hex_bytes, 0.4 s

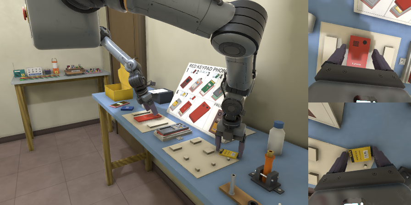R 291 432 730, 8 98 16, 83 2 -55, 76. L -22 406 1138, 37 91 20, 49 -1 -87, 79. Base. Camera 1382, -1 30 95, 100 2 0

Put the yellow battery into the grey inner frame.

7F87FE81680080080061A80080080080080080028B800800800
